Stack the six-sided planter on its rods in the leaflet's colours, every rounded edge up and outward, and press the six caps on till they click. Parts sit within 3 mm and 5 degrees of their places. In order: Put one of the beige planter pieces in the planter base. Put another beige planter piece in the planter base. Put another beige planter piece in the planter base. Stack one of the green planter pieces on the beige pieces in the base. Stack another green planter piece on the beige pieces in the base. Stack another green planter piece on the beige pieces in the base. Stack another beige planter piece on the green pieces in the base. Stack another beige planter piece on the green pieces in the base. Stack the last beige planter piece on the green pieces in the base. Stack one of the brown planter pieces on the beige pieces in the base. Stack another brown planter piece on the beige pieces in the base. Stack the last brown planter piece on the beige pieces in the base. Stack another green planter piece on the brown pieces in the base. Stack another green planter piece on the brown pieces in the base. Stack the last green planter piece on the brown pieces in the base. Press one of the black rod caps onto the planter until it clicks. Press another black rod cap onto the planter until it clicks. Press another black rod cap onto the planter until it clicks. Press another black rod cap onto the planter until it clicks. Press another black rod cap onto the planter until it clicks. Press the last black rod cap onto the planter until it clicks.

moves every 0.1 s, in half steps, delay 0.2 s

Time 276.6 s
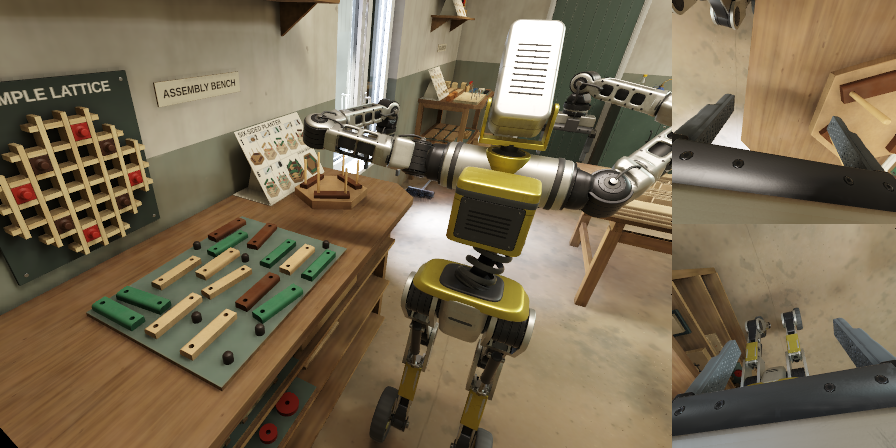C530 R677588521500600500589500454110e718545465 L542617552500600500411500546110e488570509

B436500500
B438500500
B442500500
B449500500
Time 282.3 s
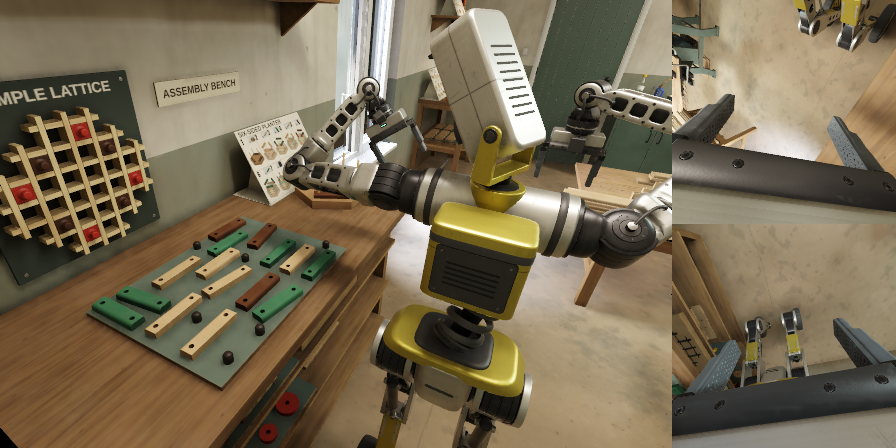C530 R652588472500600500589500454110e692545414 L551584493556580477425560527110e478596490

L470468432501532460500e542566508
L458476415516546454500e543564504
L440478406526554452500e534550499
L418472407525554456500e515526497
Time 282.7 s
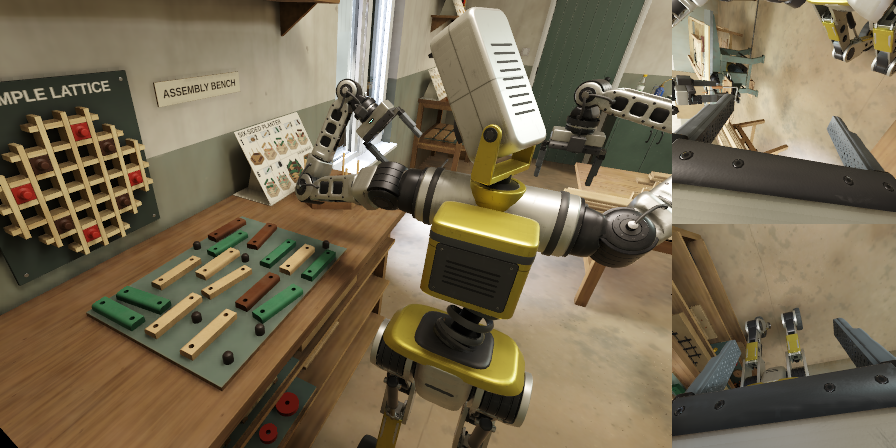C530 R652588472500600500589500454110e692545414 L547575482571559462448581528110e486611493

L402466411517550465500e498502499
L393464412509546476500e495486506
L395472411500538490500e511480522
L414492421495528506500e533476539
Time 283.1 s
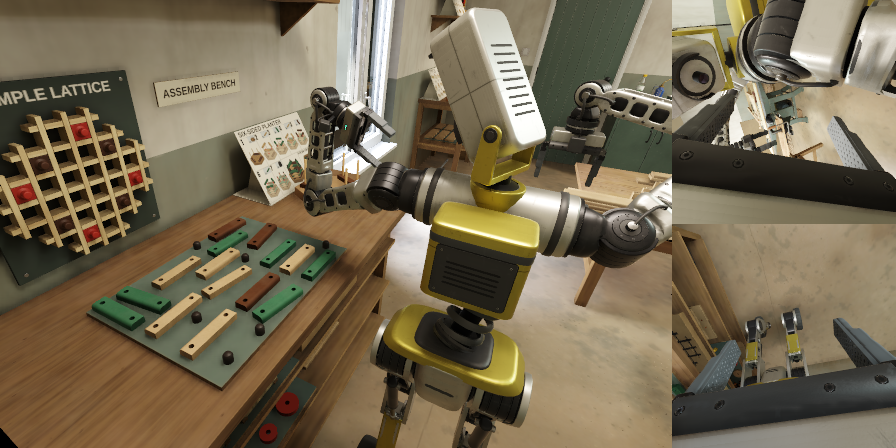C530 R652588472500600500589500454110e692545414 L529569463570543443492584553110e491617492

L436510439493520518500e548474549
L448520453494516523500e554470548
L449526462498514529500e553462545
L449534467502510532500e552454544
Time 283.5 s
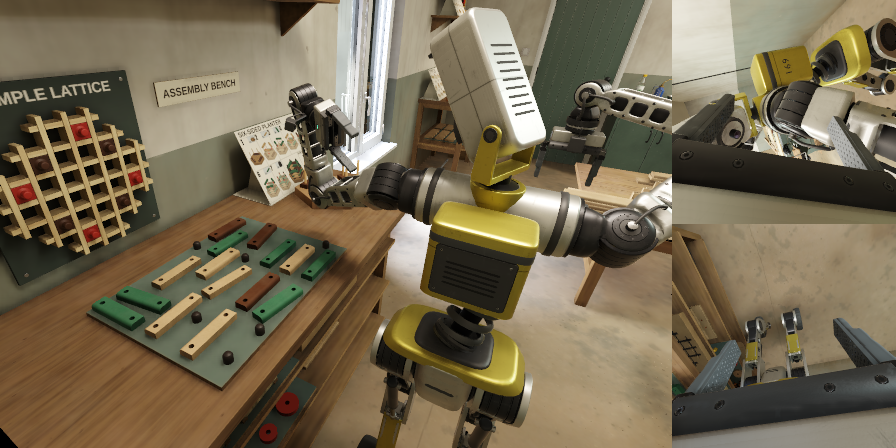C530 R652588472500600500589500454110e692545414 L510566446556541429503586552110e496612499

L450540476507506533500e550448540
L453544485511504534500e551444536
L454548494514500537500e548438530
L458548502519496538500e546434526
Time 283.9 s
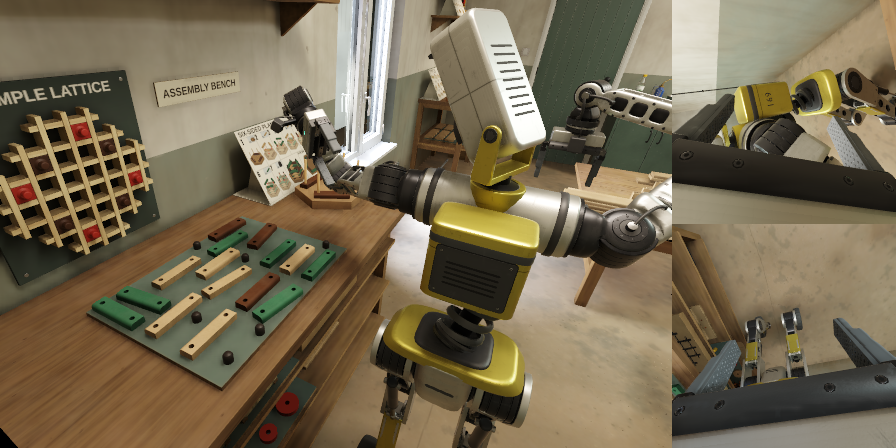C530 R652588472500600500589500454110e692545414 L499574439541553426487584553110e508603509

L460546512521494537500e539434518
L463546517523490536500e534436512
L467544522525486533500e532434508
L469538529526484531500e530434504
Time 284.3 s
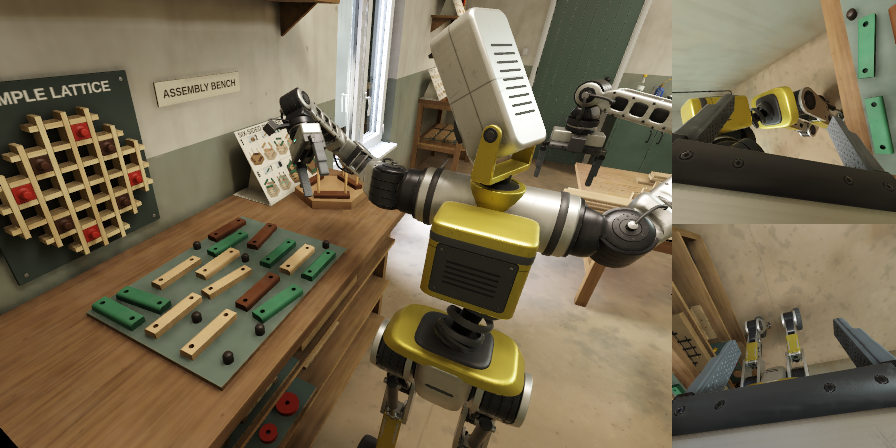C530 R652588472500600500589500454110e692545414 L489584439525571435464570562110e517589514

L472534532526480528500e530434501
L475530534527478524500e525436497
L479526537527478521500e522438492
L481520536525478520500e522442489
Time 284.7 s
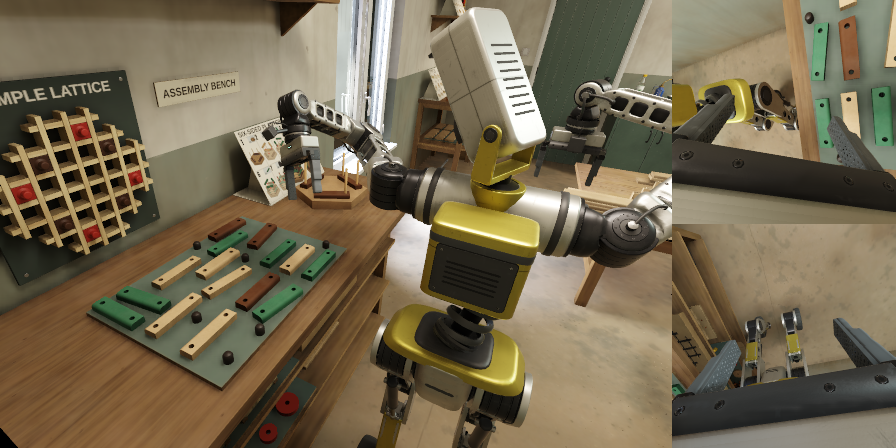C530 R652588472500600500589500454110e692545414 L483593445514587453442546567110e524575515

L484516536525478517500e517448488
L487514533524478514500e513454487
L488510531524480512500e511456486
L489506530521480509500e508462486
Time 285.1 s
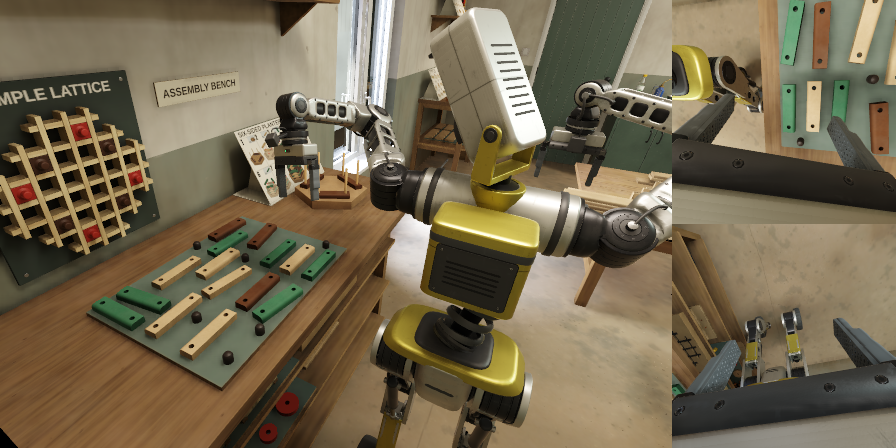C530 R652588472500600500589500454110e692545414 L478598453507596473425523562110e528562513

L490504525519482508500e508464486
L493504522516484505500e506468487
L494502521515486504500e506476489
L495500516512490504500e505482491
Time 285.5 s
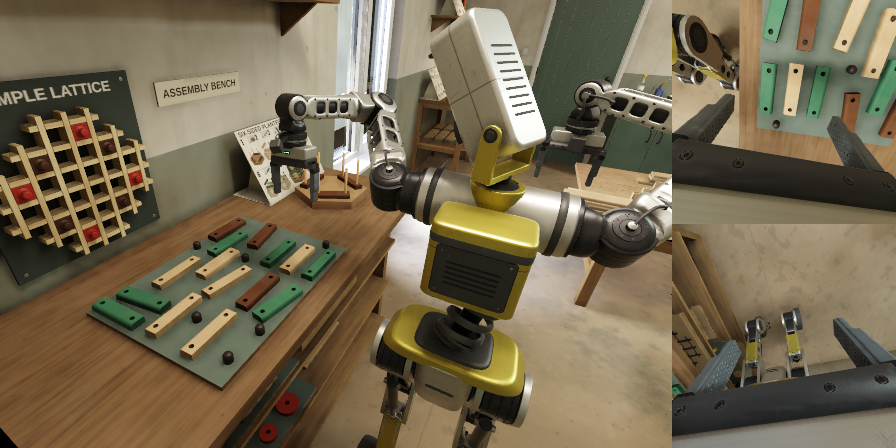C530 R652588472500600500589500454110e692545414 L476600460502599490415507553110e531554510

L497500510509492502500e501486493
L498500506504494501500e501490496
L498500503
hold
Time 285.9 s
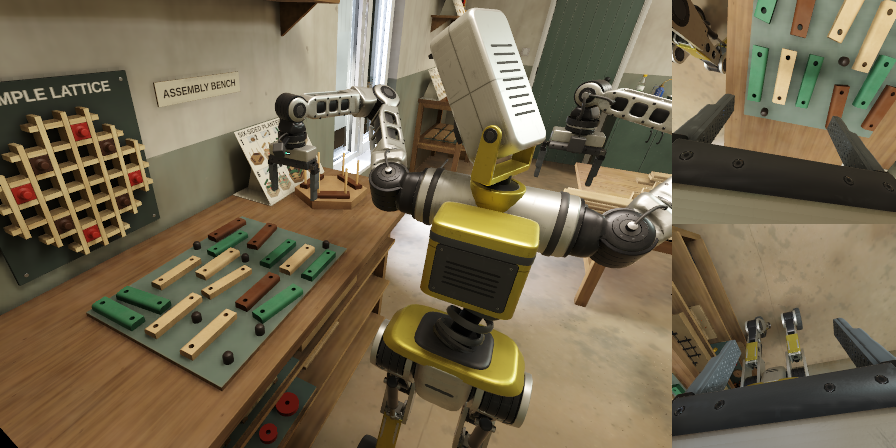C530 R652588472500600500589500454110e692545414 L475600463500600499411501545110e531549508

hold
L500532500500500500460
L502568501502500501460
L500600503501500498460
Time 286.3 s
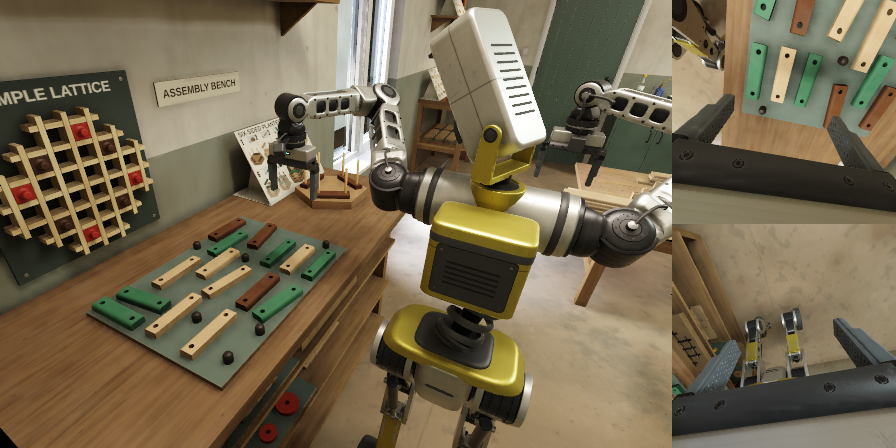C530 R652588472500600500589500454110e692545414 L474601464500600500410500544108e532549508

L500618503501500498478
L502622501
L502616501
L502592501
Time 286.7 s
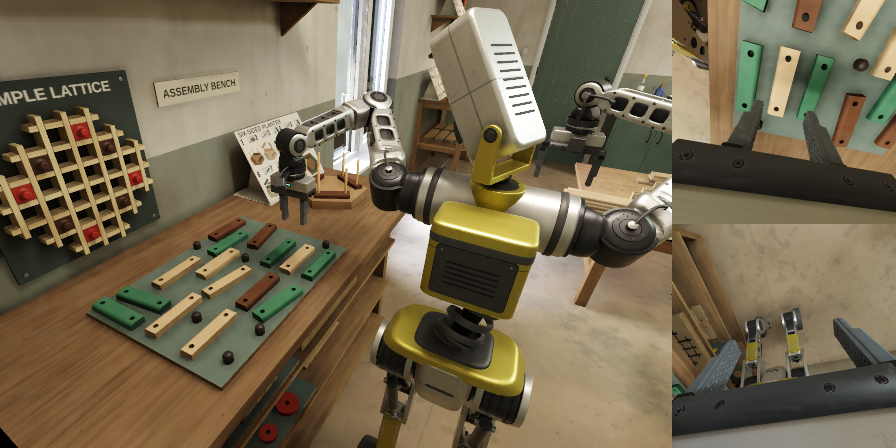C530 R652588472500600500589500454110e692545414 L474624464501600500410500544048e528554510

L502564501
L501532498
L500508500
hold
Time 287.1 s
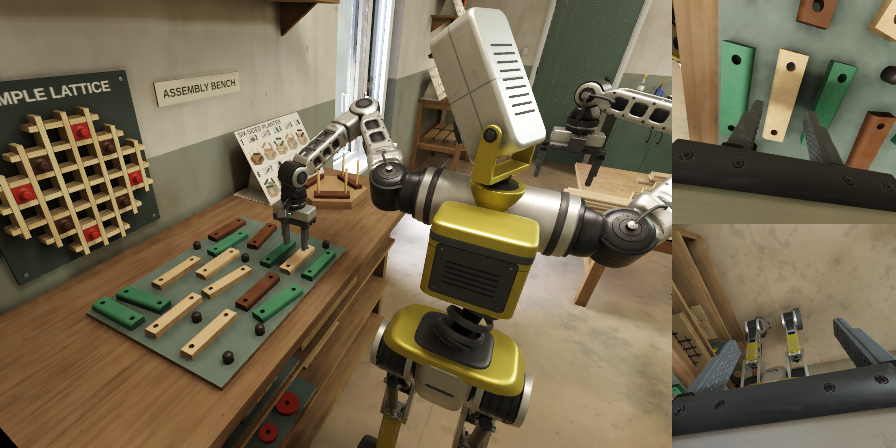C530 R652588472500600500589500454110e692545414 L475642464501600500410500544048e522559511

hold
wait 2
L501520498
L501540498
L501546498500502500500
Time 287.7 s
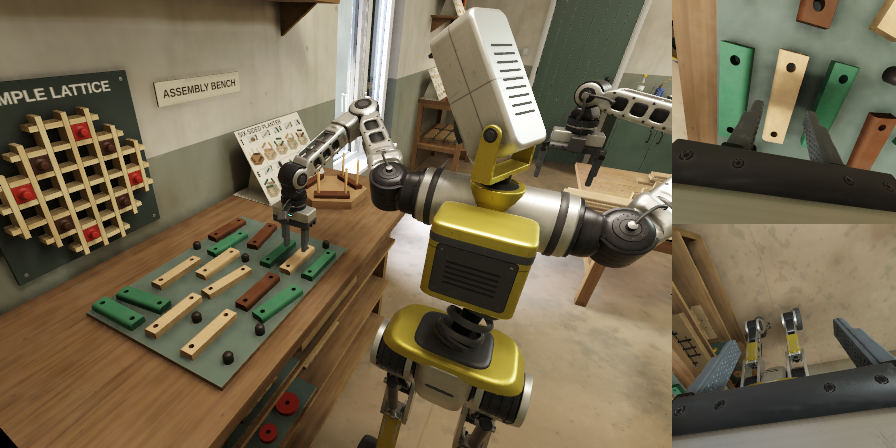C530 R652588472500600500589500454110e692545414 L475642464500600500410500544048e521559511

L501542498
L501534498
L500524500
hold
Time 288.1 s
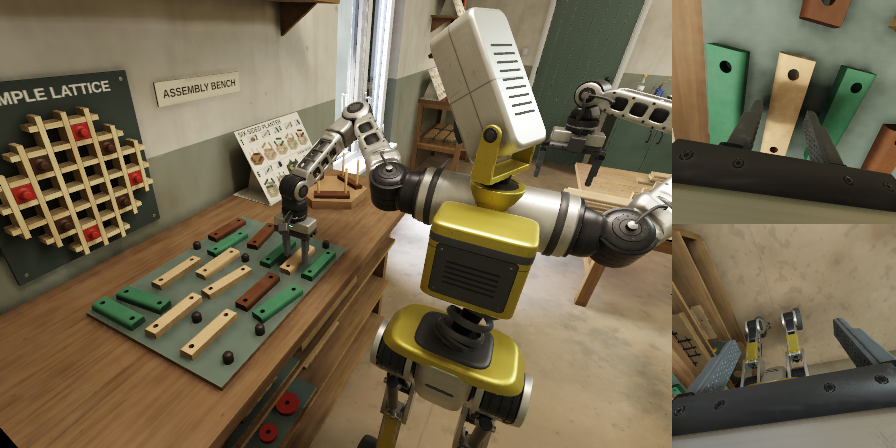C530 R652588472500600500589500454110e692545414 L475652464500600501411500545048e517562511

L500502500
L500500500
hold
L500500500500500500478
hold
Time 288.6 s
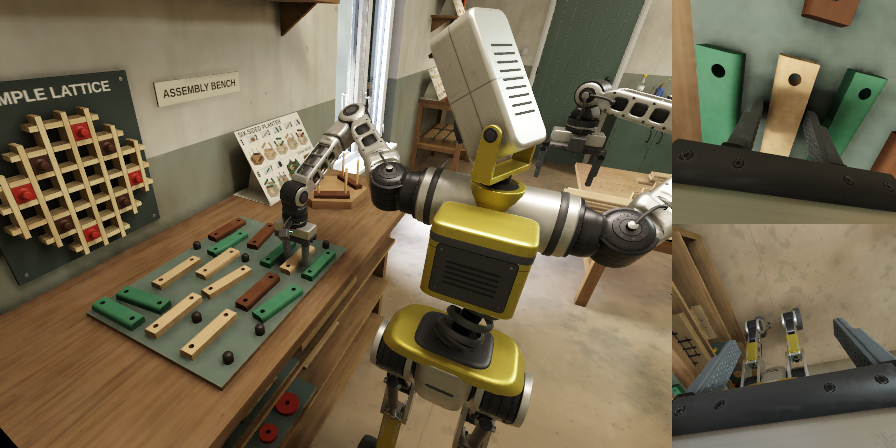C530 R652588472500600500589500454110e692545414 L475655464500600501411500545048e515563511

hold
hold
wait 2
L500472500
L502442504
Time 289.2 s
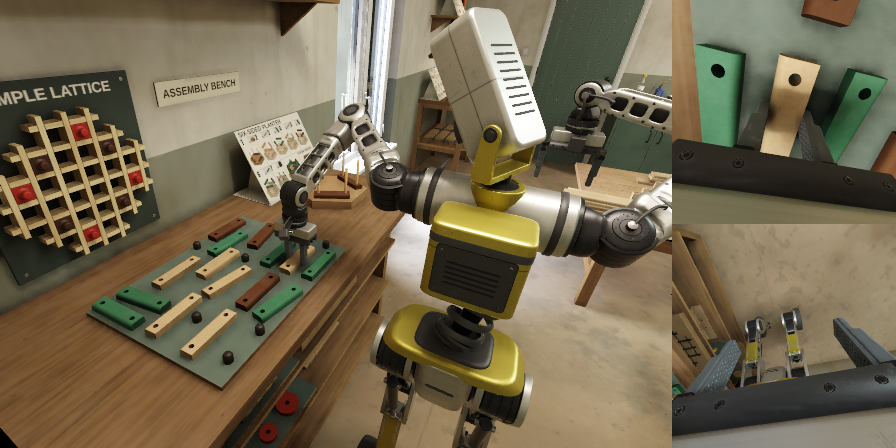C530 R652588472500600500589500454110e692545414 L475655464500600501411500545035e515563511

L510424529
L522420556
L530432581
L535448597
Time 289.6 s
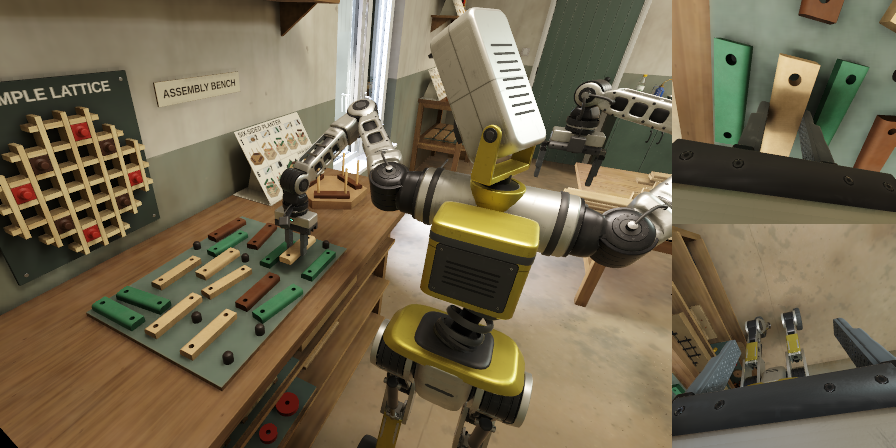C530 R652588472500600500589500454110e692545414 L476644466500600501411500545035e523559512

L539458605
L541460606
L542462605
L539462605
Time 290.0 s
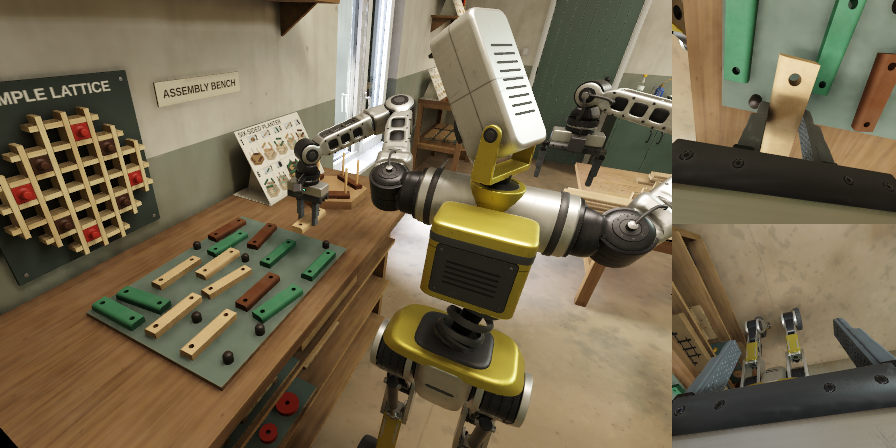C530 R652588472500600500589500454110e692545414 L483631487500600500411500545035e549556509

L539462605
L540462606
L540462606
L539464605500502500500
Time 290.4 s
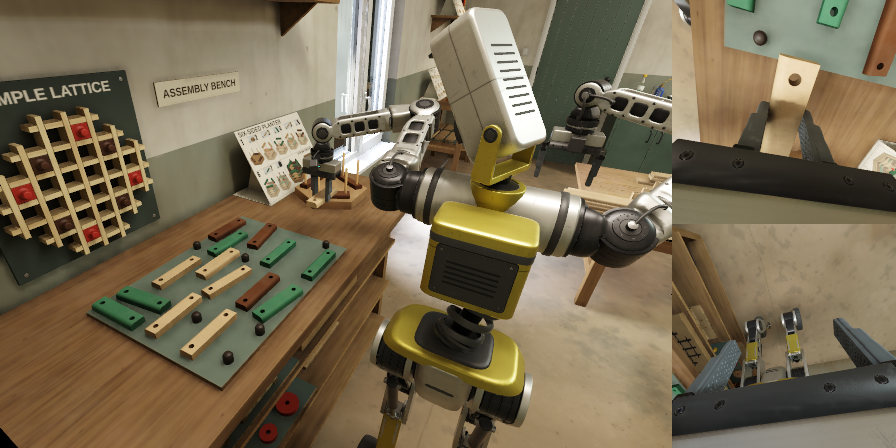C530 R652588472500600500589500454110e692545414 L492623510500600500411500545035e563557505

L538468607e501498498
L538474610
L540480611
L541488612
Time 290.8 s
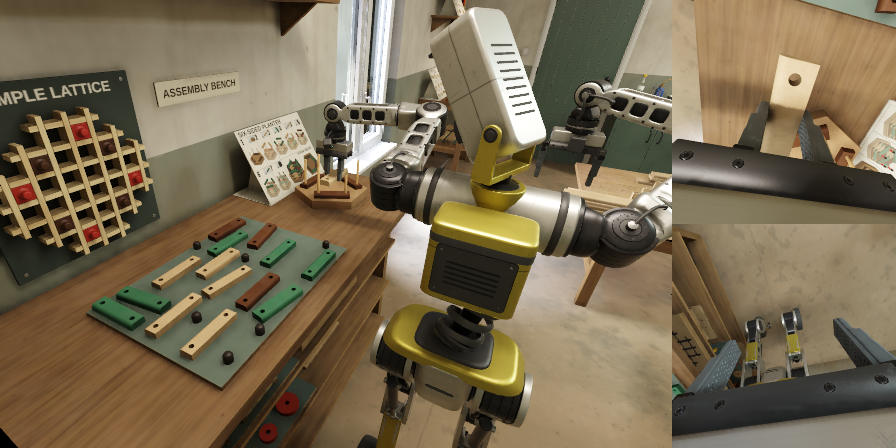C530 R652588472500600500589500454110e692545414 L501615533499600499411500546035e567558503

L541496612
L538500610
L534500601
L532500592
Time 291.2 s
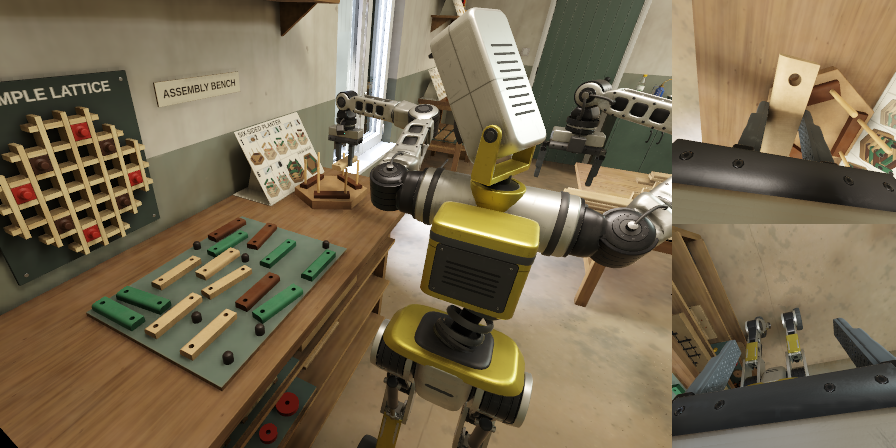C530 R652588472500600500589500454110e692545414 L510612558499600499411500546035e561561507

L526500577
L519502559
L510500536
L500500516
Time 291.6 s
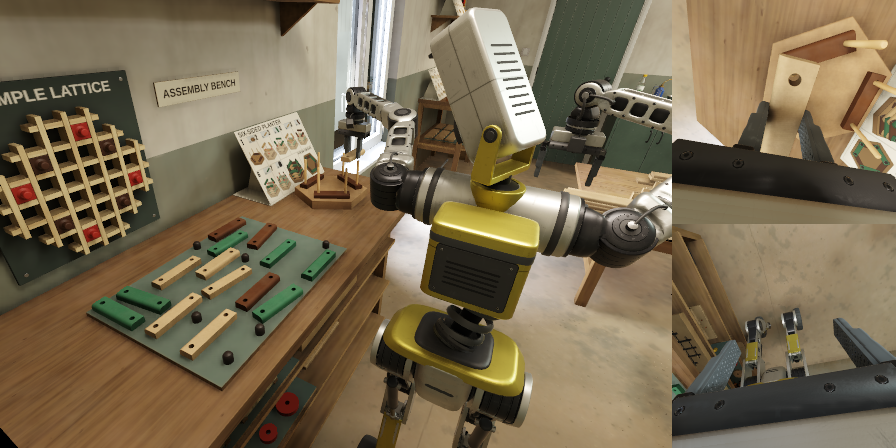C530 R652588472500600500589500454110e692545414 L518612578499600499411500546035e548565513

hold
hold
hold
L500498500
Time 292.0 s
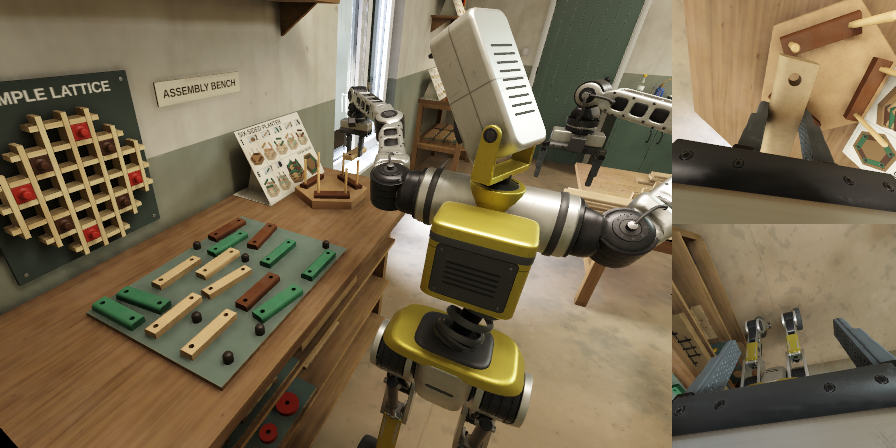C530 R652588472500600500589500454110e692545414 L519612582500600500411500546035e540567514

hold
L500498500
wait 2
L494510488
L489520476
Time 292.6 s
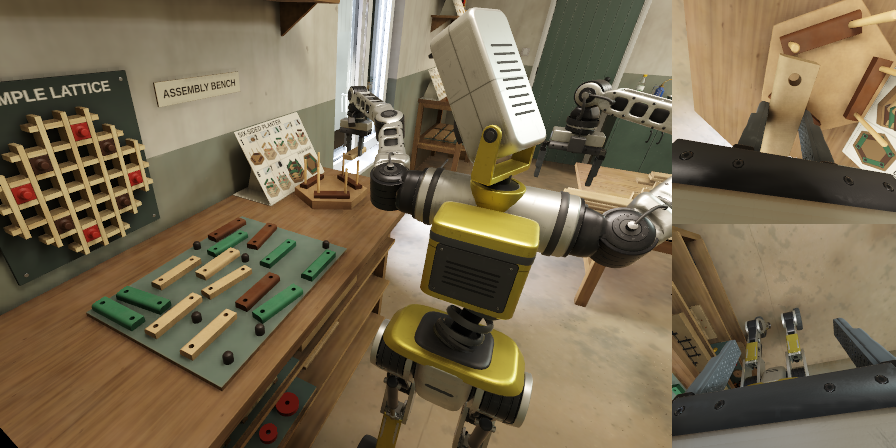C530 R652588472500600500589500454110e692545414 L519612582500600500411500546035e540567514

L492520475
L492518481
L496518489
L498518496
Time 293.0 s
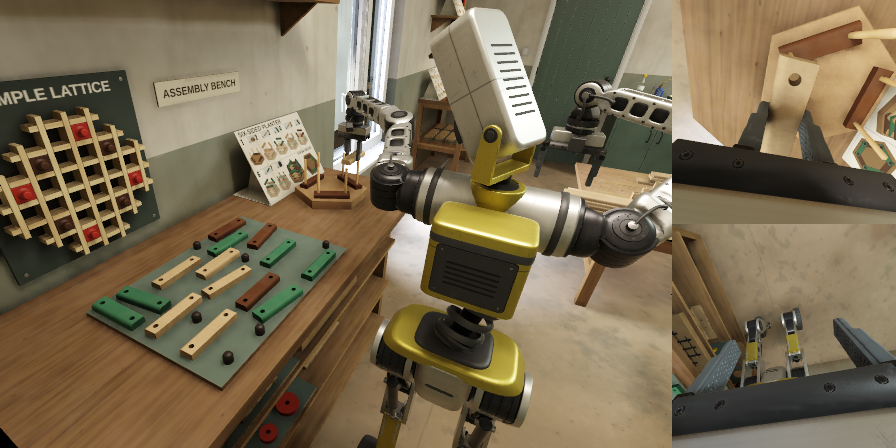C530 R652588472500600500589500454110e692545414 L517615578500600500411500546035e547567513

L500514500
L500512500
L500510500
L500510500
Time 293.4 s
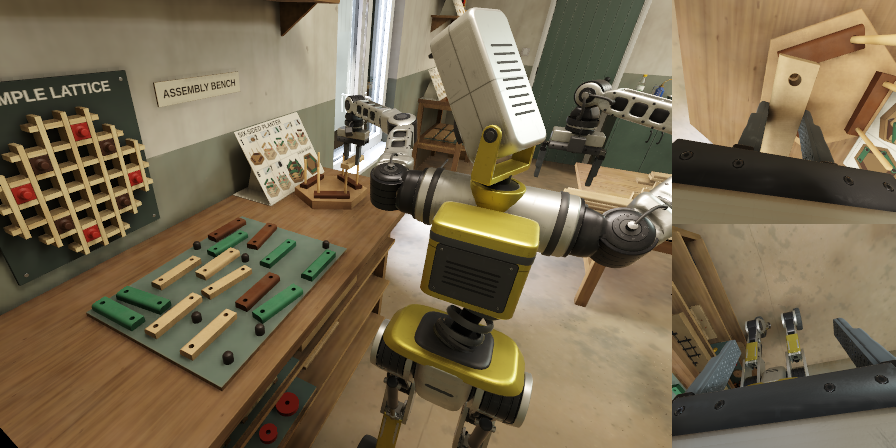C530 R652588472500600500589500454110e692545414 L517619577500600500411500546035e550568513

hold
L500502500
hold
hold
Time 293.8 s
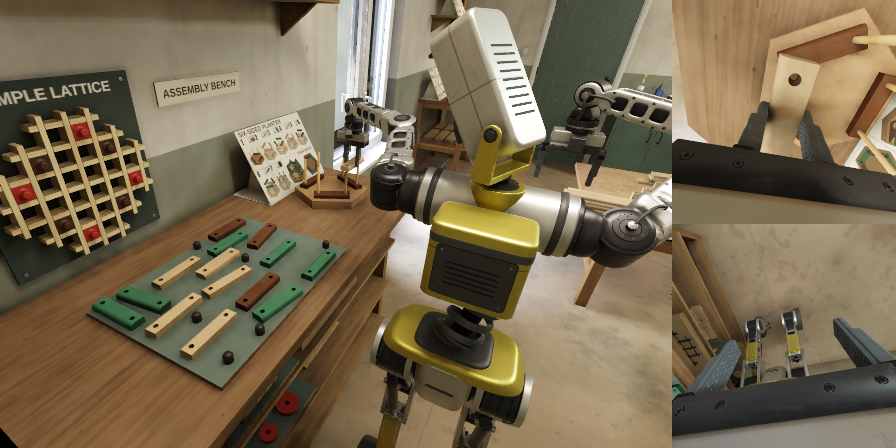C530 R652588472500600500589500454110e692545414 L517621577500600500411500546035e550569513

hold
L500518500
L500538500
L500548500
L500552500
L500552500
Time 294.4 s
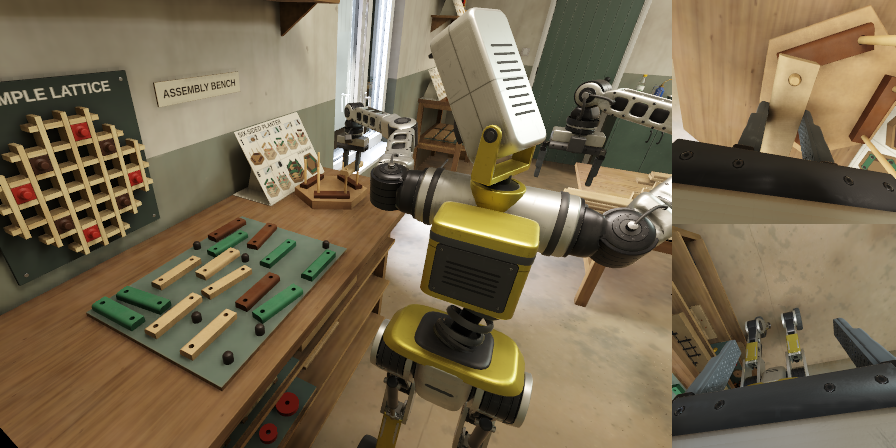C530 R652588472500600500589500454110e692545414 L517626577500600500411500546035e551571513

L500552500
L500550500
L500544500
L500532500
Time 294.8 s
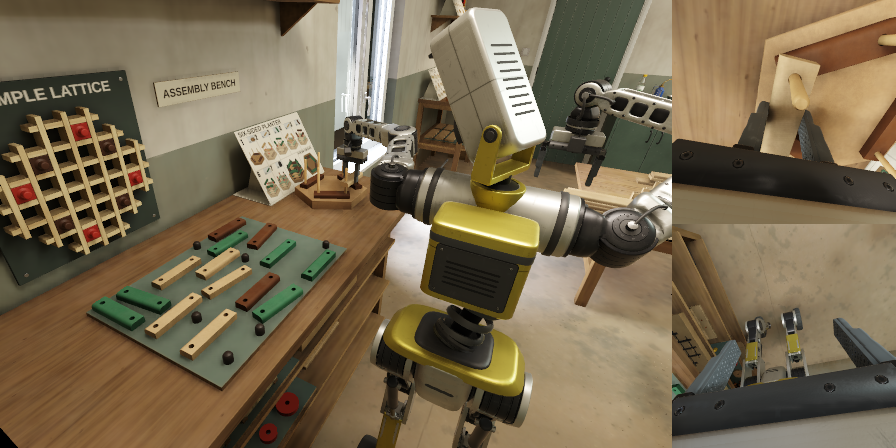C530 R652588472500600500589500454110e692545414 L517638577500600500411500546035e551577514

L500520500500500500513
L500510500
hold
hold
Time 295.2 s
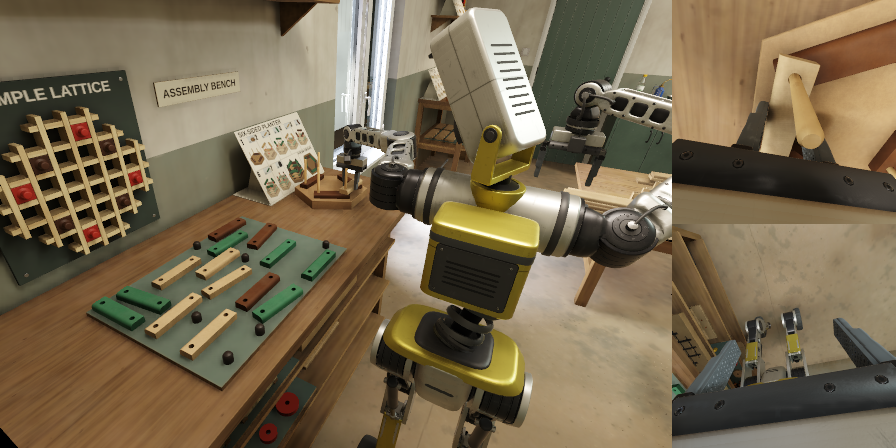C530 R652588472500600500589500454110e692545414 L517644577500600500411500546048e551581514

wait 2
L500470500
L500438500
L500410500
L497394498
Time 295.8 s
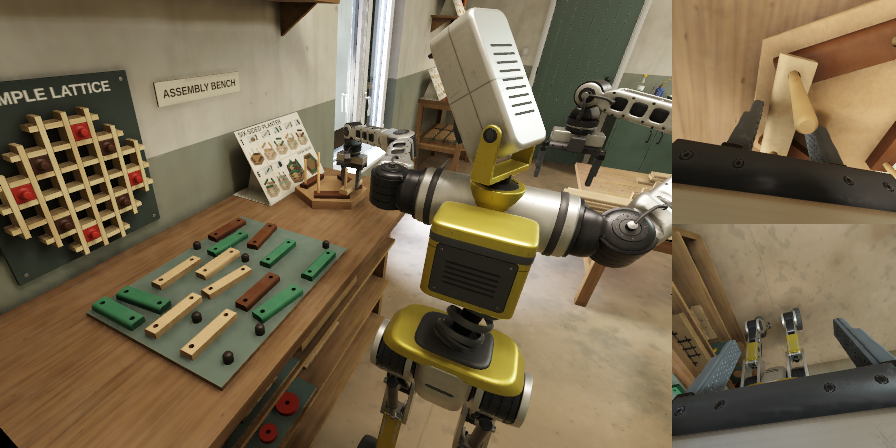C530 R652588472500600500589500454110e692545414 L517640577500600500411500546048e551580514

L484394485
L468410467
L446448442e514456486
L427482421e517466485
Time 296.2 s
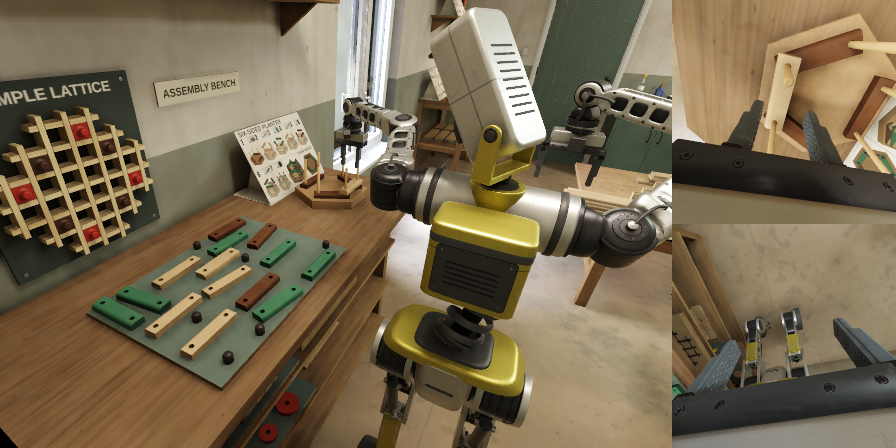C530 R652588472500600500589500454110e692545414 L514618575500600500411500546048e551569513

L419500412
L417506411
L417510411
L417512411
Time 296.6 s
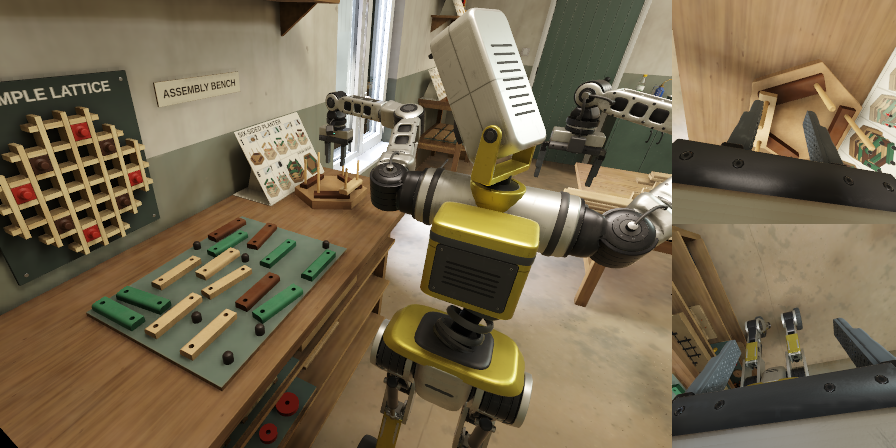C530 R652588472500600500589500454110e692545414 L499614558500600500411500546048e553561510

L419516412
L419520412
L419522412
L419524412
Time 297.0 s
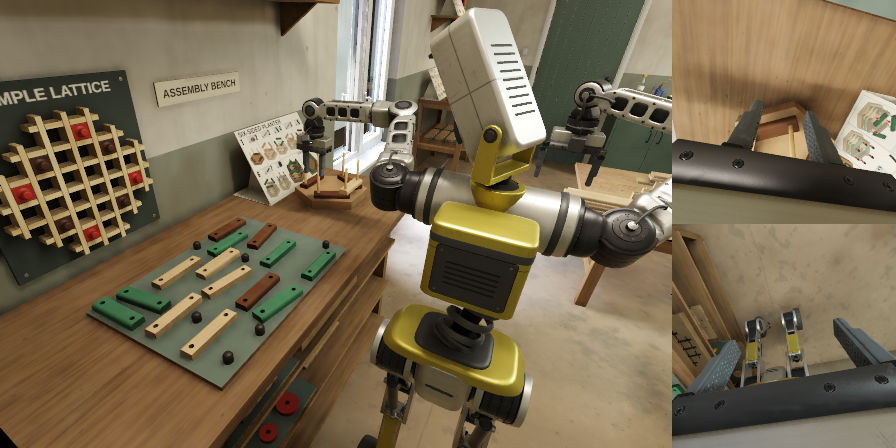C530 R652588472500600500589500454110e692545414 L481617538500600500411500546048e549559511

L419524415
L420524414
L420524414e423496497
L419524412e417496492
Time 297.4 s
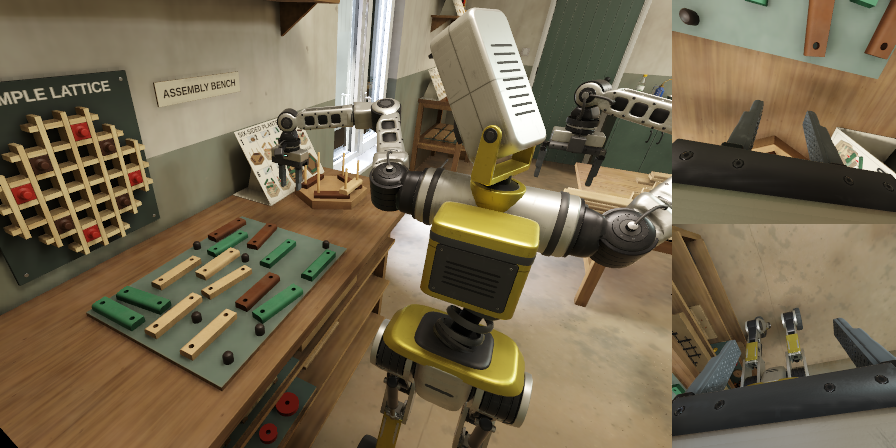C530 R652588472500600500589500454110e692545414 L463622519500600500411500546048e537559512

L419522412500498500500
L419522415
L419524415
L420524414500500503500
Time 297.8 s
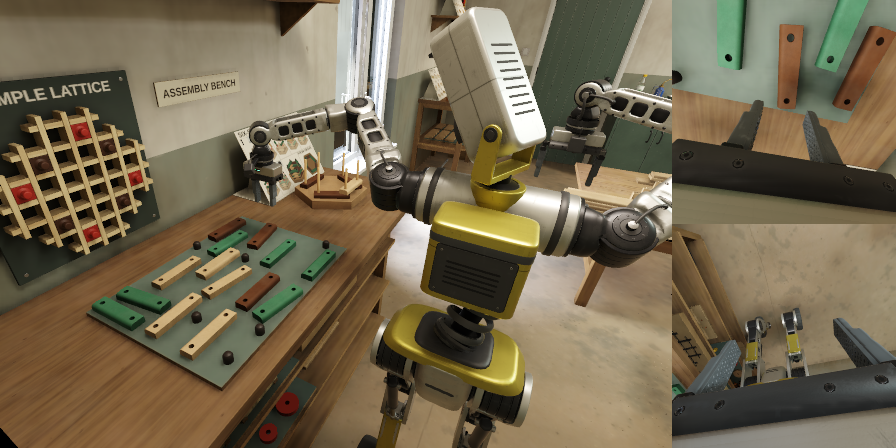C530 R652588472500600500589500454110e692545414 L445627499501600500411501545048e518558510

L420524414
L420524414
L420524414
L420524414
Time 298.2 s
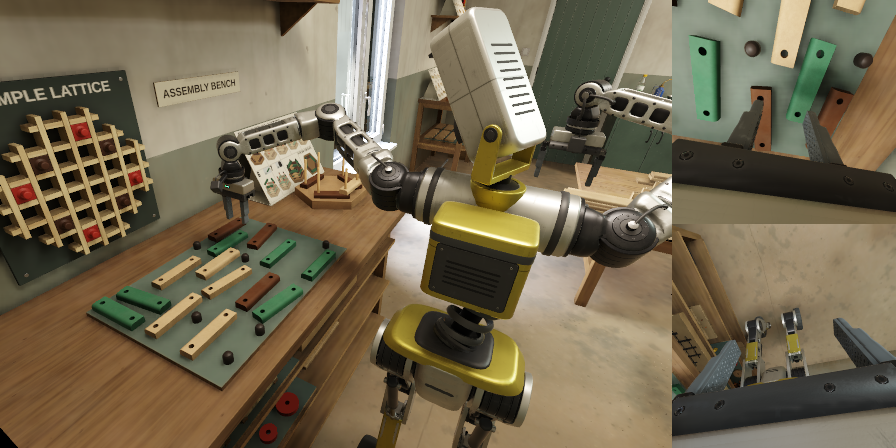C530 R652588472500600500589500454110e692545414 L428632480500600500411500545048e497562504

L419522415
L419522415
L421522416
L427520424
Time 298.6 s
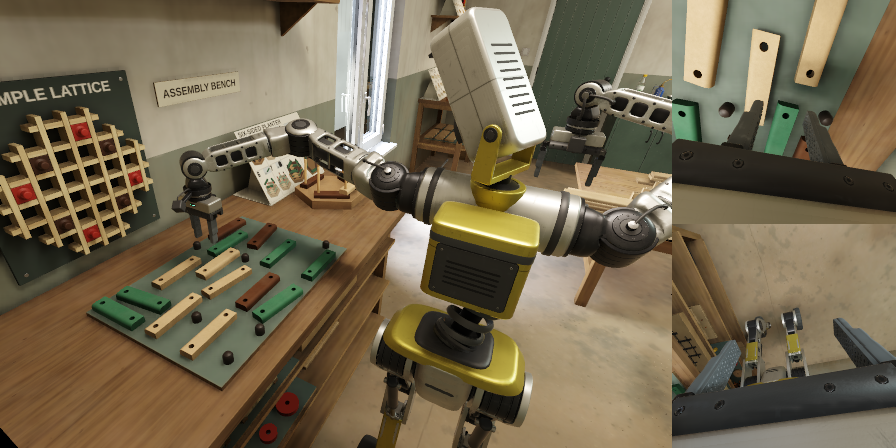C530 R652588472500600500589500454110e692545414 L410638461500600500411500545048e478570490

L445516441
L463512460
L479504481
hold
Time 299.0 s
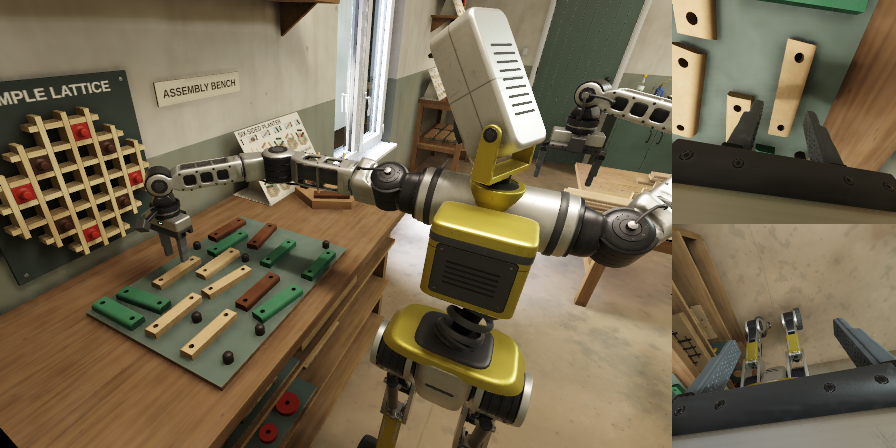C530 R652588472500600500589500454110e692545414 L396642446501600500411500545048e465583471

hold
hold
L500500500
hold
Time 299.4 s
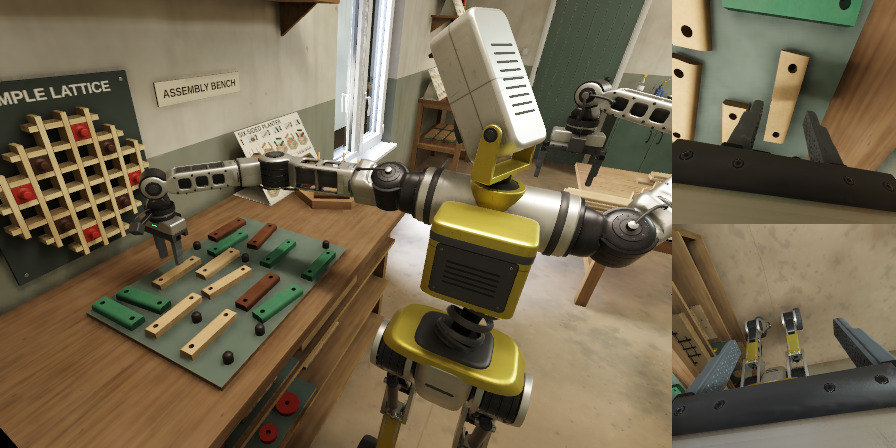C530 R652588472500600500589500454110e692545414 L395642444500600500411500545048e463585467

hold
L500502500
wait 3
L499520502
L499540502
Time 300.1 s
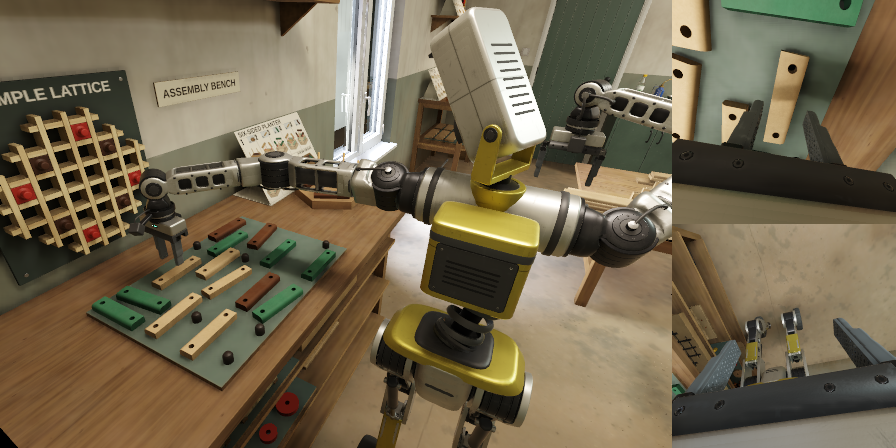C530 R652588472500600500589500454110e692545414 L395642444500600500411500545048e463585467

L497548500
L498542499
L500534500500498500500
L500522503
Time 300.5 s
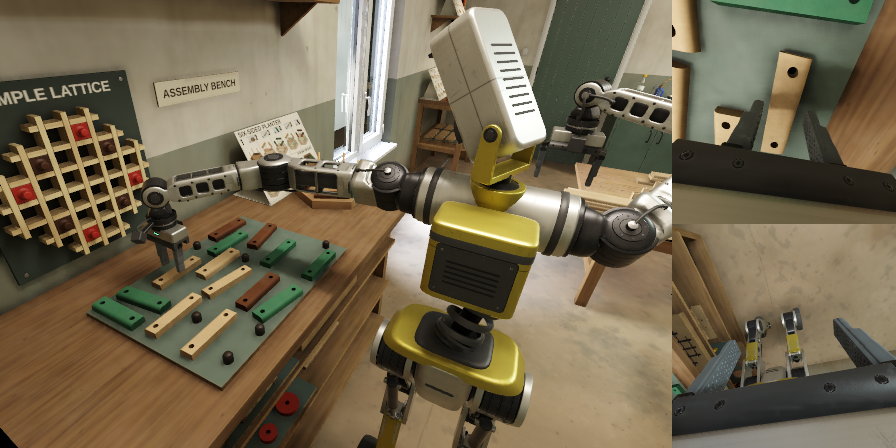C530 R652588472500600500589500454110e692545414 L394649444500600500411500545048e463587466

L500512500
hold
hold
hold
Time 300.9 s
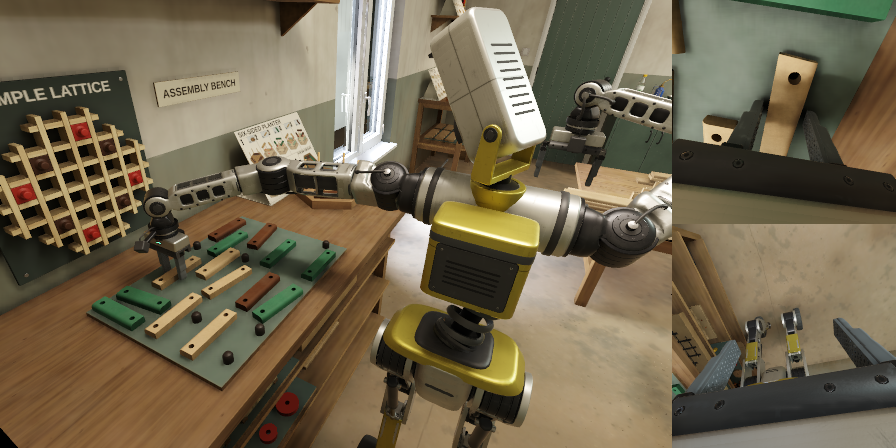C530 R652588472500600500589500454110e692545414 L394655444500600500411500545048e463588465

L500500500500500500478
hold
hold
hold
hold
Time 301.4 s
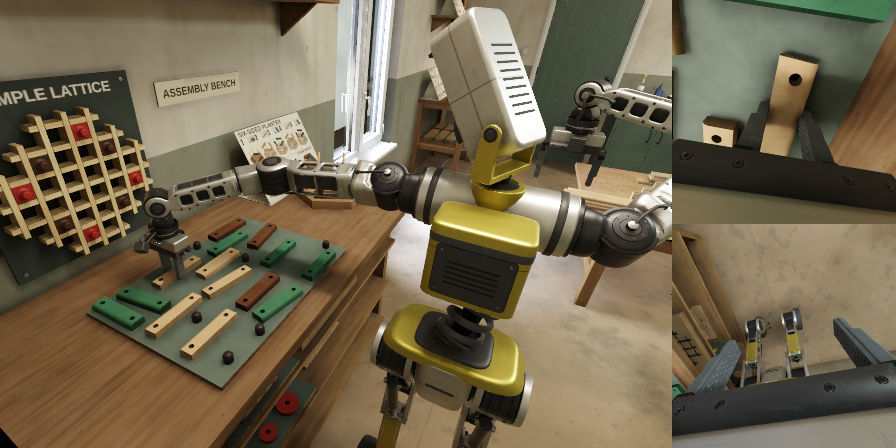C530 R652588472500600500589500454110e692545414 L394655444500600500411500545035e463588465

hold
L500470500
L503442505
L519424528
L536424554500504500500
L553440578498510499500
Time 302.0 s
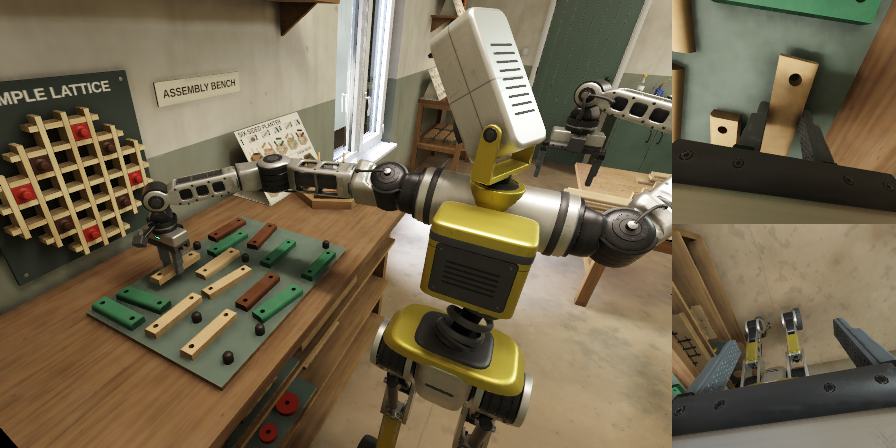C530 R652588472500600500589500454110e692545414 L395649445500600500411500545035e463586467

L565460592498516499500
L567470599498520499500
L567474599500524497500
L567474599501526498500
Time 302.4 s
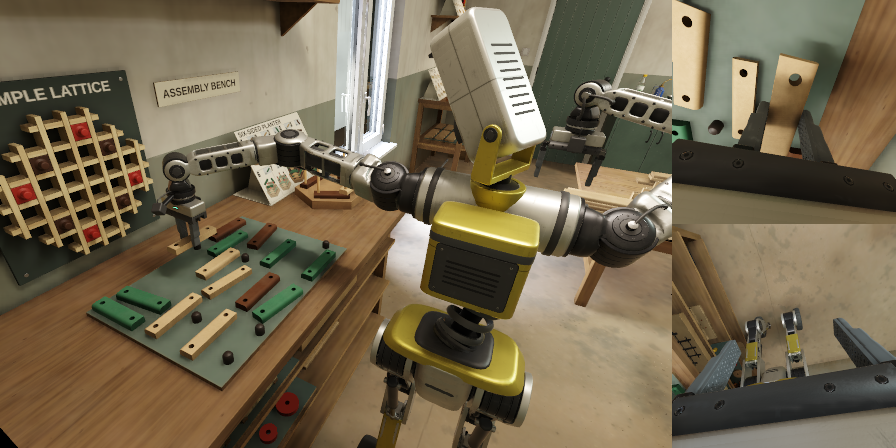C530 R652588472500600500589500454110e692545414 L405636460499600500414499551035e473573485

L567474599500528500500
L568474598498530499500
L568474598500530497500
L567474599501530498500
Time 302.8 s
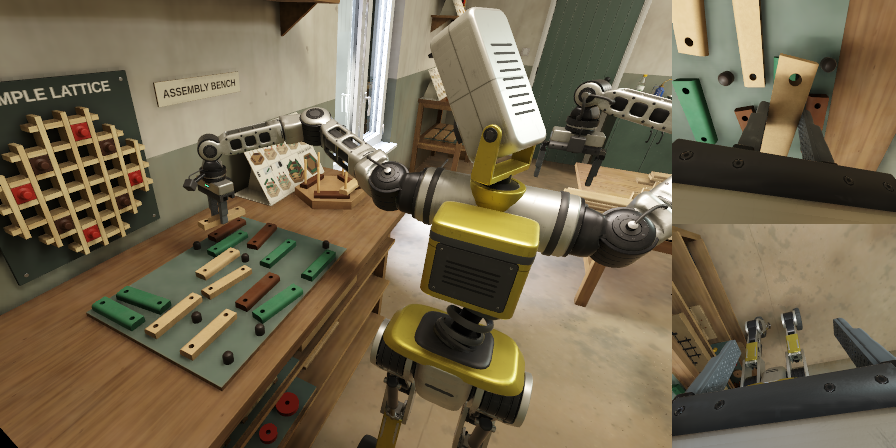C530 R652588472500600500589500454110e692545414 L420630482499600500425499566035e489563499

L567474599500530500500
L567472599500532500500
L566472596500532500500
L566474596501530498500
